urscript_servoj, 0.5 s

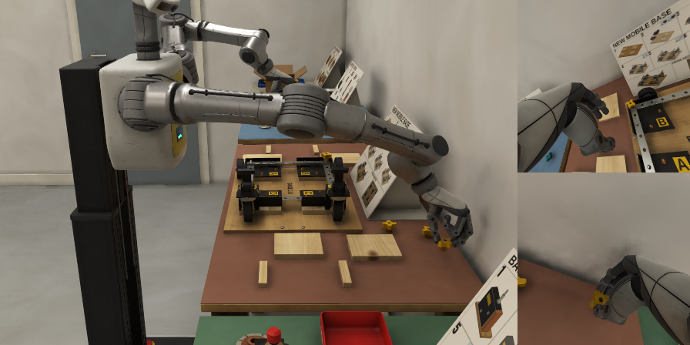R joints 85 42 -103 55 -103 43 -119, 821 -239 891, 0 0 -100, 96 -27 0, 23, tips 15 29 134, 25 67 136, 7 69 135, -11 46 60. L joints 96 124 -99 128 -107 54 -129, 430 482 1076, 4 0 -100, -94 -33 -4, 46, tips 14 -20 134, 26 -82 136, 6 -82 135, -11 -43 71. Torso joints 737. Base. Camera 402 -1508 1508, -4 94 -33, 100 3 -2
servoj([1.4915, 0.7314, -1.8048, 0.9548, -1.8037, 0.7474, -2.0726]) # right
rq_move(198) # right
set_thumb([0.015, 0.029, 0.134]) # right
set_index([0.025, 0.067, 0.136]) # right
set_middle([0.007, 0.069, 0.135]) # right
set_ring([-0.011, 0.046, 0.060]) # right
servoj([1.6734, 2.1570, -1.7249, 2.2267, -1.8600, 0.9363, -2.2465]) # left
rq_move(143) # left
set_thumb([0.014, -0.020, 0.134]) # left
set_index([0.026, -0.082, 0.136]) # left
set_middle([0.006, -0.082, 0.135]) # left
set_ring([-0.011, -0.043, 0.071]) # left
set_torso([0.737])
set_base([0.000, 0.000, 0.0000])

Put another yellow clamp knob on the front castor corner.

servoj([1.6619, 0.8375, -1.8156, 1.0946, -1.7293, 0.8815, -2.0688]) # right
rq_move(233) # right
set_thumb([0.016, 0.050, 0.128]) # right
set_index([0.024, 0.055, 0.132]) # right
set_middle([0.006, 0.060, 0.131]) # right
set_ring([-0.011, 0.046, 0.061]) # right
set_thumb([0.013, -0.020, 0.134]) # left
set_ring([-0.011, -0.044, 0.071]) # left
